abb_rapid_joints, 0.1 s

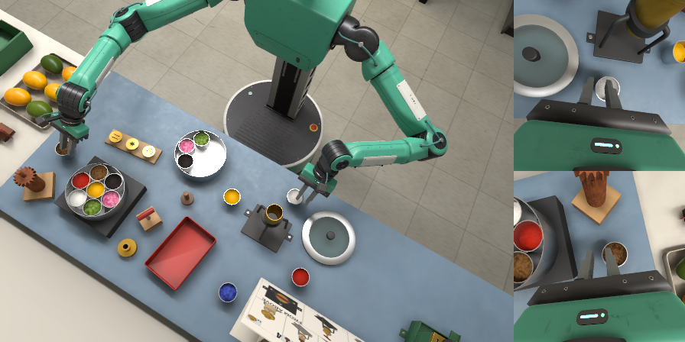R joints 68 40 -54 65 -129 73 21, 834 -418 78, 52 -8 -85, -7 -100 5, 22. L joints 42 64 -39 122 -121 81 45, 568 337 77, 49 -8 -87, -4 -100 7, 22. Torso joints 557. Base. Camera 1011 307 1194, -37 -12 -92, -50 86 9
T_ROB_R: MoveAbsJ [68.2,39.9,-53.9,65.4,-128.9,72.8,21.2], vmax, fine, tool0;
T_ROB_R: g_MoveTo 22.0;
T_ROB_L: MoveAbsJ [42.0,64.3,-38.9,122.3,-121.2,81.0,45.1], vmax, fine, tool0;
T_ROB_L: g_MoveTo 22.2;
Set_torso [557.0];
Set_base [0.0,0.0,0.0];

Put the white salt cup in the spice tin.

T_ROB_L: MoveAbsJ [42.1,64.1,-39.0,122.3,-121.3,81.2,45.2], vmax, fine, tool0;
Set_base [0.2,0.2,0.0];
